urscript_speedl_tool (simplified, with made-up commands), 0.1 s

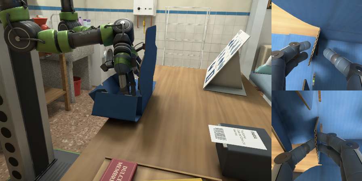R -17 276 629, 18 97 -19, 24 14 96, 0, tips 0 -7 145, 12 7 146, -12 7 146. L 39 269 854, 52 85 -11, -20 0 -98, 26, tips 0 21 145, 12 -20 147, -12 -24 147. Base. Camera 1206, 1 37 93, 100 -3 0

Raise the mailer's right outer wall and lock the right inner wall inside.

right: speedl(in_tool([0.000, 0.000, 0.000, 0.00, 0.00, 0.00]), a=5)
right: rq_move(255)
right: set_thumb([0.000, 0.000, 0.000])
right: set_index([0.000, 0.000, 0.000])
right: set_middle([0.000, 0.000, 0.000])
left: speedl(in_tool([-0.008, 0.004, -0.151, -0.90, -0.68, -0.56]), a=5)
left: rq_move(205)
left: set_thumb([0.000, 0.000, 0.000])
left: set_index([0.000, 0.000, 0.000])
left: set_middle([0.000, 0.000, 0.000])
set_base([0.000, 0.000, 0.00])
